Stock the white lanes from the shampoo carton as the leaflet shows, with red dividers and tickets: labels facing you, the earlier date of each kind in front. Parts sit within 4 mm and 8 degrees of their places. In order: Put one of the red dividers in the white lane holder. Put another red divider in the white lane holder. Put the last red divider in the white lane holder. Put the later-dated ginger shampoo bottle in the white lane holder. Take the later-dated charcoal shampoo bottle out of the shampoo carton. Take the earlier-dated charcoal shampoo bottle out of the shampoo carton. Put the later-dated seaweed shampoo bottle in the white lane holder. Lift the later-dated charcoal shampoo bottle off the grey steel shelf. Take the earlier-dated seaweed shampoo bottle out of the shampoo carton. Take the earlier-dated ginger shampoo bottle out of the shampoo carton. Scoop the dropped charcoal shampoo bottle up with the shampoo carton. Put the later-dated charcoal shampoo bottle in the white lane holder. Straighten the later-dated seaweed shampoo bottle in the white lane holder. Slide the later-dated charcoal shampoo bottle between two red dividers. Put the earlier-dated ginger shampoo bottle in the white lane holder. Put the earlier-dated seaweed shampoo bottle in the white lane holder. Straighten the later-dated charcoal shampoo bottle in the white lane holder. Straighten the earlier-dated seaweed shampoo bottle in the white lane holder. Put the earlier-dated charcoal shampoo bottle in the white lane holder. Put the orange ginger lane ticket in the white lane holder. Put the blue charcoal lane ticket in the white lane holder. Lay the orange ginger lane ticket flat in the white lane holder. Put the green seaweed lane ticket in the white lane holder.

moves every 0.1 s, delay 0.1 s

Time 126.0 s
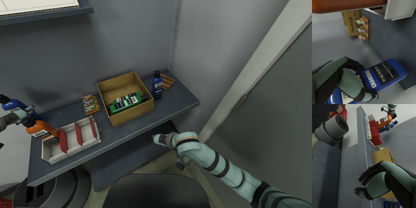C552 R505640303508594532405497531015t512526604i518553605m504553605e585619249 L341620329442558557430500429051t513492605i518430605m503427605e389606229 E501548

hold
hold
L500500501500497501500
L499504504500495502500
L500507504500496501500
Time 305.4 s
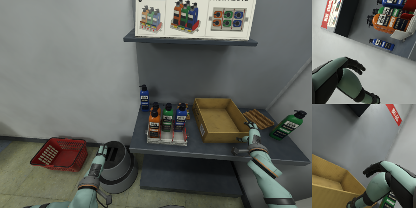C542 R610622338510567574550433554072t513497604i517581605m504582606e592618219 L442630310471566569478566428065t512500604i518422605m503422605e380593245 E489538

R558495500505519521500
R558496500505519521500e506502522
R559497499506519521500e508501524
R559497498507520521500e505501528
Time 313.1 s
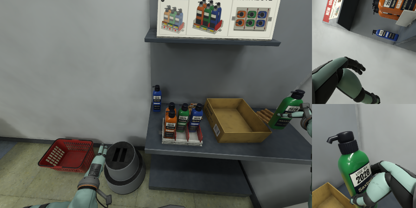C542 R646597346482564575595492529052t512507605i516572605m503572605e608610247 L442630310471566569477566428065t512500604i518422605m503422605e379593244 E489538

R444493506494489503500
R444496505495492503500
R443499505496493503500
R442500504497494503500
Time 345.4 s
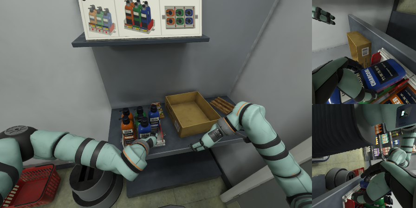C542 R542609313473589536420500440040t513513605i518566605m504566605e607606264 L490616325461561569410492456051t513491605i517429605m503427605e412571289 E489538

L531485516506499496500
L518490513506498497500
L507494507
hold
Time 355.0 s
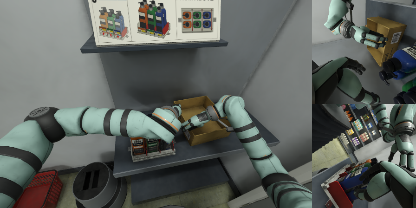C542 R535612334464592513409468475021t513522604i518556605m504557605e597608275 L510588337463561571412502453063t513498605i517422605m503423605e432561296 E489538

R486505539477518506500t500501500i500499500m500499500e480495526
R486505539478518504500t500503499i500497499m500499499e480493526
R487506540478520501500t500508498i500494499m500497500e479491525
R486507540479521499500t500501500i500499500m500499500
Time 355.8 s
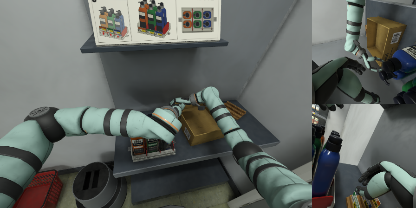C542 R523620369456587480420472553012t513528603i518552605m504553605e580601297 L510588337463561571412502453063t513498605i517422605m503423605e432561296 E489538

R486511535494528489500
R487511533497528489500
R487512530500528488500
R488514527503527487500
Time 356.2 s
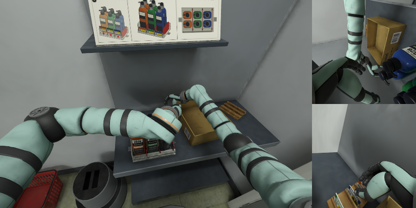C542 R518626385463592488446490583017t513524604i518554605m504554605e573597302 L510588337463561571412502453063t513498605i517422605m503423605e432561296 E489538

R489514522506525488500
R491514518507522489500
R493512511507517490500
R495509505506512492500
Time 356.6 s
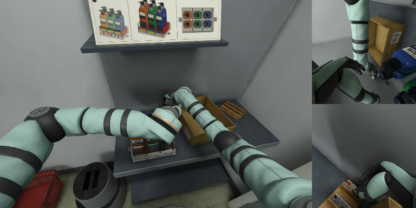C542 R514633395478597504476490597017t513524604i518554605m504554605e565596305 L510588337463561571412502453063t513498605i517422605m503423605e432561296 E489538

R497504501504506496500
R499500500
hold
hold
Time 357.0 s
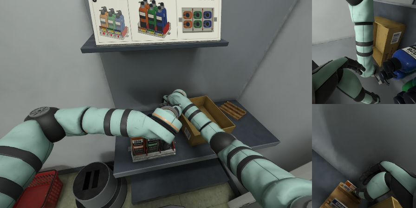C542 R514636396484598510483487598017t513524604i518554605m504554605e561597304 L510588337463561571412502453063t513498605i517422605m503423605e432561296 E489538

R500505499
R500511499501499500500t500502500i500497500m500498500
R500512499t500504500i500495500m500496500
R499510499
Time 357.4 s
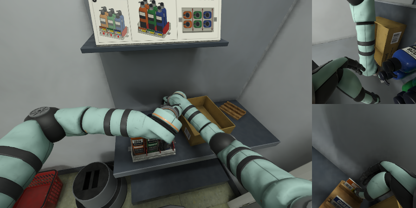C542 R514639397483598511482486597015t513525604i518553605m504553605e561598304 L510588337463561571412502453063t513498605i517422605m503423605e432561296 E489538

R499505499t500503500i500495500m500496500
Rt500503500i500495500m500496500
Rt499503500i500495500m500496500
Rt499503500i500494500m500496500
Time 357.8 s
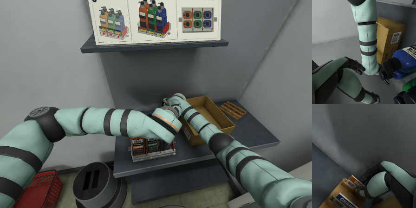C542 R514642397483598511482486597006t513529604i518547606m504548605e560598304 L510588337463561571412502453063t513498605i517422605m503423605e432561296 E489538

Rt500503500m500496500
Rt500503500m500496500
Rm500496500
Rt500503499i499495498m500500499
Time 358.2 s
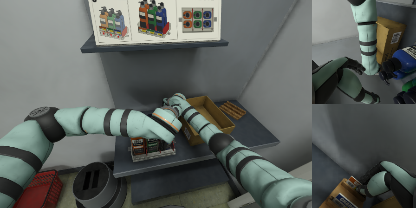C542 R514642397483598511482486597000t513531604i518544606m504544605e560598304 L510588337463561571412502453063t513498605i517422605m503423605e432561296 E489538

R500497498t501507498i499493498m500500499
R500490498t501510496i499492497m500499498
R500482498
R502477494499496504500t501510496i499491496m500497499
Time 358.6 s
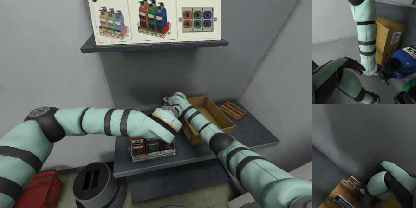C542 R514639397483598511482486597000t513532604i518542606m504544604e560598304 L510588337463561571412502453063t513498605i517422605m503423605e432561296 E489538

R507474487498493509500i499492497
R515470475497491513500
R522468464496491514500t502510497
R525471456496493512500
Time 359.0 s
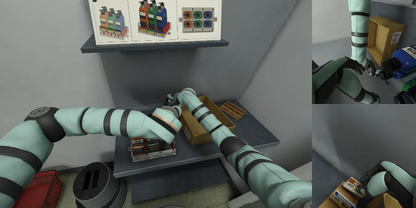C542 R518628389469595505474486596000t512532604i518541605m503544605e570600301 L510588337464561571412502453063t513498605i517422605m503423605e432561296 E489538

R526476451495494510500
R525483447494497507500
R523489445493500504500
R519495444493502501500e532505465
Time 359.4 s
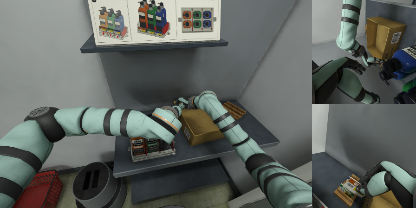C542 R529619367457590497471489595000t512532604i518541605m503544605e589604288 L510588337463561571412502453063t513498605i517422605m503423605e432561296 E489538

R516501442493503498500e528505464
R510507441494505495500e524504464
R502512441495507492500e517506466
R492516444497508490500e505510472
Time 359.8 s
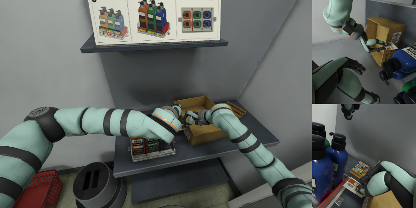C542 R535621342461592493477498597000t512532604i518541605m503544605e602607272 L510588337463561571412502453063t513498605i517422605m503423605e432561296 E489538

R482519447500508488500e492516477
R470519453503507488500e476524482
R460518459505506490500e463529486
R452515466508505492500e455529489
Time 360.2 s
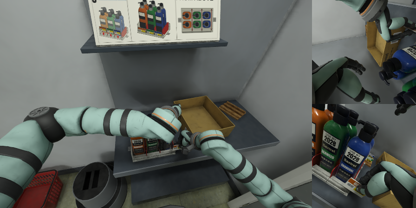C542 R526630321476597499488498599000t512532604i518541605m503544605e598615261 L510588337463561571412502453063t513498605i517422605m503423605e432561296 E489538

R446511473512503493500e453524493
R443508479514500495500e457516499
R442505484515498498500e463510506
R445504490517495501500e471504513
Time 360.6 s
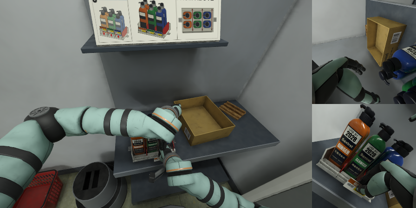C542 R503635311486597518491481598000t512532604i518541605m503544605e579625257 L510588337463561571412502453063t513498605i517422605m503423605e432561297 E489538

R451504495518494502500i499494498e479500518
R465504499515494503500
R480504501511494504500
R492503501506496503500
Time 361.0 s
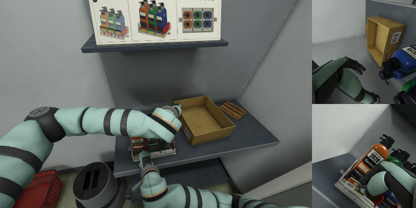C542 R484637310481590539485458589000t512532604i517541605m503544605e569626263 L510588337463561571412502453063t513498605i517422605m503423605e432561296 E489538

R499501500502499501500
hold
hold
hold
hold
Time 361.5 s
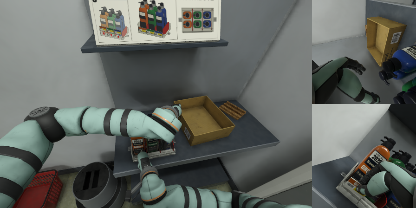C542 R483637310479588542484454587000t512532604i517542605m503544605e569625265 L510588337464561571412502453063t513498605i517422605m503423605e432561297 E489538

R500499500
hold
hold
hold
R498501502501504502500
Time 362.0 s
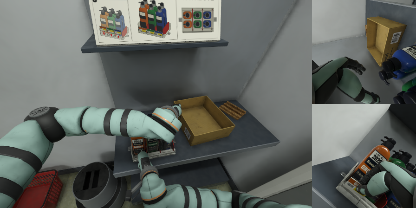C542 R483637310479588542484454587000t512532604i517542605m503544605e569625265 L510588337463561571412502453063t513498605i517422605m503423605e432561296 E489538

R497503505502508505500
R498504504501507504500
R499505502499504502500i500495498m500496498
R499506501499502500500
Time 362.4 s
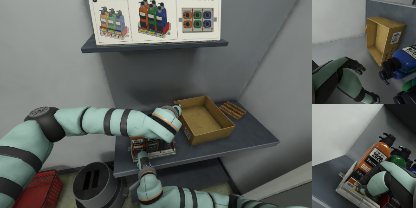C542 R482639312478587545494453588000t512532604i517542605m503544605e567626263 L510588337463561571412502453063t513498605i517422605m503423605e432561297 E489538

R500507501500502500500
R499505502505503500500e497500502
R498503503510505500500e495500503
R498503504513505500500
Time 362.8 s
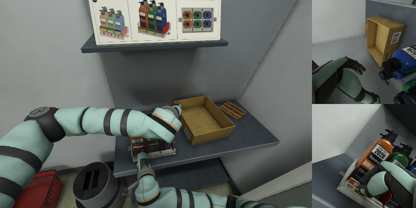C542 R482642314480584550498449586000t512531604i517541605m503543604e565626263 L510588337463561571412502453063t513498605i517422605m503423605e432561297 E489538

R498503503513505499500
R498503502513504499500
R499503502512503500500
hold
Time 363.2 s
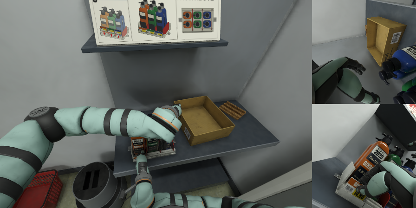C542 R482643315484573566503433575000t512531604i518543606m503544605e563627262 L510588337463561571412502453063t513498605i517422605m503423605e432561297 E489538

R499501501502500500500
L499499500
hold
Rt502509497i500493498m501497498
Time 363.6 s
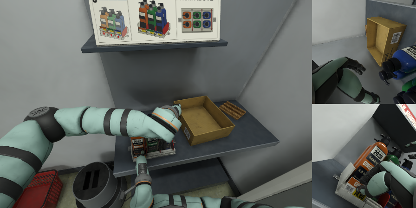C542 R481643316484571569503431572001t512531604i518544606m503544605e562627262 L510588337463561571412502453063t513498605i517422605m503423605e432561297 E489538

R499500500t501503499i500498499m500499499
R500499499t500499500i500501500m500501500
R500498499500500500500t500498500
Rt500498500i499502500m500502499
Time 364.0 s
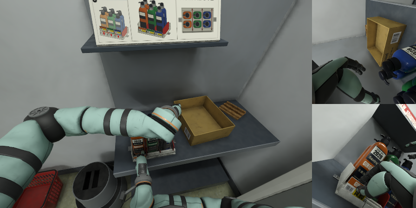C542 R481643315485571569503431572003t511530604i518545606m503546606e562627262 L510588337463561571412502453063t513498605i517422605m503423605e432561297 E489538

Rt500497500i499503500
Rt500494500i500510501m500506500
Rt501494500i500514500
Ri500510498
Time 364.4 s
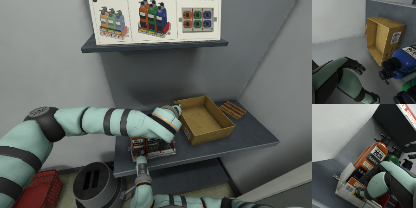C542 R482643315485571568503431572010t511526604i517548607m503550605e562627261 L510588337464561571412502453063t513498605i517422605m503423605e432561297 E489538

Rt501500500i500503498m500501500
Rt501503501i500498499
Ri501496500m500497500 L500497499
Rt500505500i500494500m500495500 L502492502
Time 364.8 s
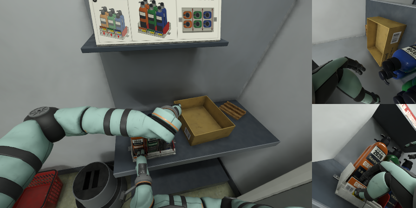C542 R482643315485571568503431572015t512525605i517554606m503552605e562627261 L510588337464561571412502453063t513498605i517422605m503423605e432561296 E489538

Rt500506500i500494500m500495500 L505485506
Rt500506500i500494500m500495500 L507476510
Rt500504500i500494500m500494500 L509468514
Rt500502499m501499499 L509466516
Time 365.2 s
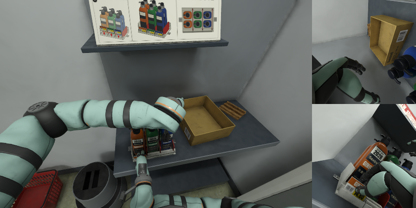C542 R482643315485571568503431572005t512529605i518547606m503547606e562627261 L513580341463561570412502453063t513498605i517422605m503423605e434557297 E489538

R500499499t501506497i500497498m501498498 L509467516
Rt501511496i500495497m501498498 L507474512
Rt501513496i500495497m500496498 L504482507
L502490503
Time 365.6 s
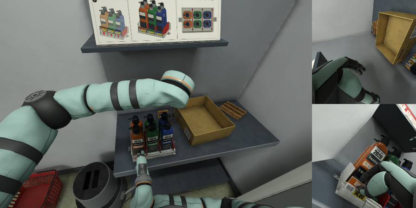C542 R482643315485571568503431572002t512531604i518545605m504546605e562627261 L516568347463561570412501453063t513498605i517422605m503423605e439549298 E489538

R499497499t501508498i499496499m500497499
R500491497t500502499i500499499m500499499 L499498499
R502486495t500499500i500501500m500501500
R508484494497501499500t500498500
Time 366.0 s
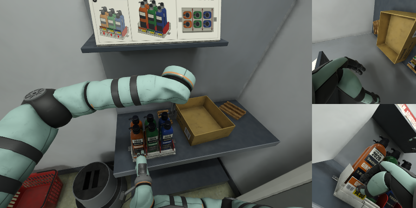C542 R482641314484571568503431573002t512531604i518545605m503547605e562627261 L517566348463561571412502453063t513498605i517422605m503423605e440548298 E489538

R516486493493503498500t501500500i500500501e509500494
R530490493489504498500t500498500i500503500m500503500
R544495496484504499500t500494500i500508500m500507500
R552497501480504501500t500495500e536496484
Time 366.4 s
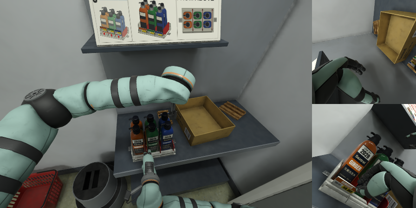C542 R492637311489581558505442581005t512529604i518547605m503549605e568627257 L517567348464561571412502453063t513498605i517422605m503423605e440548298 E489538

R553496506479503503500e537493488
R549494511480502505500e533491493
R544493516481501506500e528490499
R536492520482500506500t500499500e522490506
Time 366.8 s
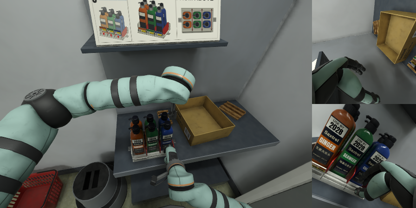C542 R514636315485594531511471595016t512525604i518554605m503554605e583624252 L516567348464561571412502453063t513498605i517422605m503423605e439548298 E489538

R530491523484500507500e518489513
R525490528485499507500
R521489535486497507500
R515488543487496508500
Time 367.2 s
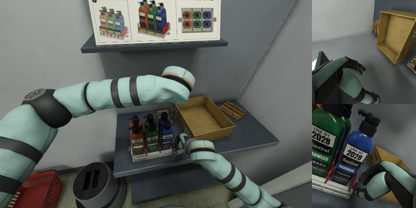C542 R527632326474596506510496599017t512525604i518554605m503554605e592619257 L516567348464561571412502453063t513498605i517422605m503423605e439548298 E489538

R510488550488495508500
R502489554491494506500
R495491554495493503500
R488495553498493500500
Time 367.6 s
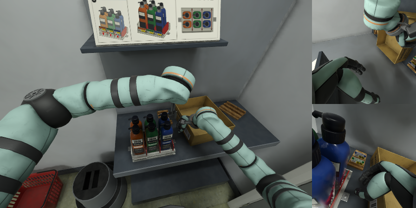C542 R530628348465593488501513599017t512525604i518554605m503554605e593611275 L516567348463561571412502453063t513498605i517422605m503423605e439548297 E489538

R484498552501493498500
R480502550504493496500
R478506546506492493500
R477511541508492491500
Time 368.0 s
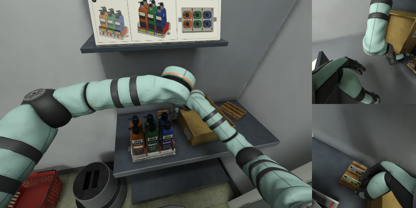C542 R524628371469594485491512599017t512525604i518554605m503554605e582603293 L516567348463561571412502453063t513498605i517422605m503423605e439548297 E489538

R478513535510493490500
R483513523510494490500
R489511511508495492500
R495506503505498495500
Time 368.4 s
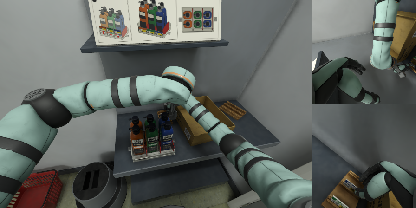C542 R517634385483598494481503598017t512525604i518554605m503554605e570598302 L517567348463561571412502453063t513498605i517422605m503423605e440547297 E489538

hold
hold
hold
hold
hold
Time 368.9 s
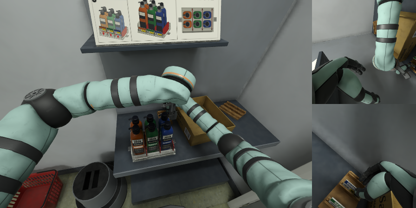C542 R516635386486599497480500598017t512525604i518554605m503554605e568598303 L517567348463561571412502453063t513498605i517422605m503423605e440547297 E489538

R498499498
R498499497 L498498498
hold
hold
hold
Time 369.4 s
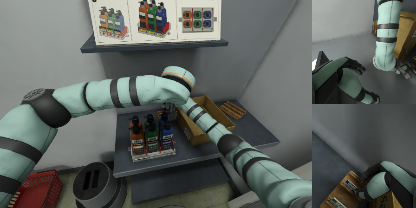C542 R516635386486599497480500598017t512525604i518554605m503554605e568598303 L516567348464561571412502453063t513498605i517422605m503423605e439547297 E489538

R499505499 L499499499
R499511500t500502500i500498500m500497500
R499512500500499500500t500504500i500495500m500495500
R499509499m500495500
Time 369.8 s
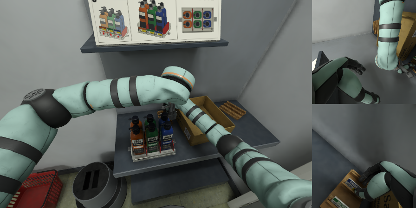C542 R516639386486599497480500598015t512525604i518553605m503553605e567599302 L516567348463561571412502453063t513498605i517422605m503423605e439548297 E489538

R499504498t500504500i500495500m500495500
Rt500504500i500495500m500495500
Ri500495500m500495500
Rt500504500i499494500m500494500
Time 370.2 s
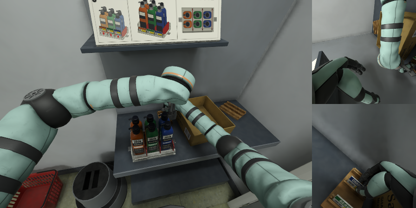C542 R516641386486599497480500598004t513530604i518547606m503547606e567599302 L516567348463561571412502453063t513498605i517422605m503423605e439548297 E489538

Rt500504501
Rt500501500m500499499
R500499499t501504498i500497498m500499498
Rt501508496i500495497m500497498
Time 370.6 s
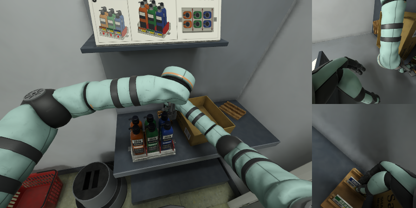C542 R516641386486599497480500598000t513531605i517543606m503544606e567599302 L516567348463561571412502453063t513498605i517422605m503423605e439548297 E489538

R499497498t501511495i500494497
R499490498
R500483498500500501500t501509497
R501475497501498502500m501496498
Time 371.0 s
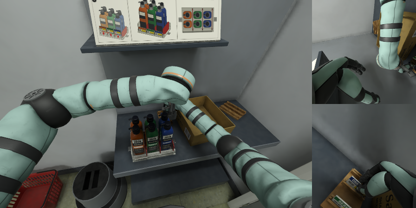C542 R516639386486599497480500598000t513533604i518543605m503543605e567599302 L516567348463561571412502453063t513498605i517422605m503423605e439548297 E489538

R504470492501495503500
R511469480501492506500
R519470468501491508500
R525478457500492509500
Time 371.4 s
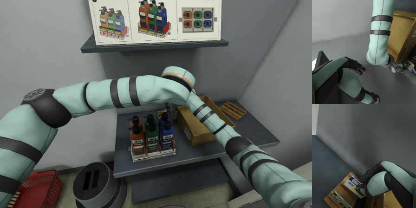C542 R519627380479598497471497596000t513533604i518543605m504543605e575599300 L516567348464561571412502453063t513498605i517422605m503423605e440548297 E489538

R526487451498494508500
R525493448497498506500
R521497446497500505500
R517500444498502504500
